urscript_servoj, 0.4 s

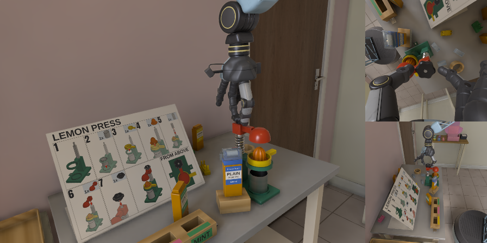R joints 19 33 33 98 -21 56 28, 730 59 242, 0 0 -100, 99 -12 0, 58, tips 0 -42 176, 30 124 157, 0 40 178, -30 123 159. Torso joints 556. Base. Camera 80 383 456, 93 -21 -30, -24 -97 -8
servoj([0.3388, 0.5722, 0.5814, 1.7122, -0.3647, 0.9715, 0.4948])
rq_move(158)
set_thumb([0.000, -0.042, 0.176])
set_index([0.030, 0.124, 0.157])
set_middle([0.000, 0.040, 0.178])
set_ring([-0.030, 0.123, 0.159])
set_torso([0.556])
set_base([0.000, 0.000, 0.0000])

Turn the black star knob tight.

servoj([0.4583, 0.6230, 0.7631, 1.7146, -0.4986, 1.0099, -0.1854])
rq_move(156)
set_ring([-0.030, 0.125, 0.157])
set_torso([0.555])
